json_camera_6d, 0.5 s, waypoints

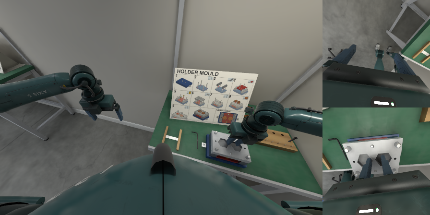R 324 157 483, -1 67 74, 99 11 -9, 28. L -243 46 489, 0 67 74, 100 1 -1, 110. Base. Camera 554, 0 -67 -74
{"right": {"position": [0.324, 0.157, 0.483], "rotation": [0.142, -0.735, 0.663, 0.990, 0.114, -0.086], "gripper": 0.028}, "left": {"position": [-0.243, 0.046, 0.489], "rotation": [0.012, -0.741, 0.672, 1.000, 0.009, -0.008], "gripper": 0.110}, "base": [0.000, 0.000, 0.000]}

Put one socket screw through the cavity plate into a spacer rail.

{"right": {"position": [0.421, 0.111, 0.490], "rotation": [-0.433, -0.675, 0.597, 0.901, -0.312, 0.300], "gripper": 0.025}, "left": {"position": [-0.243, 0.046, 0.489], "rotation": [0.012, -0.741, 0.671, 1.000, 0.009, -0.008], "gripper": 0.110}, "base": [0.000, 0.000, 0.000]}
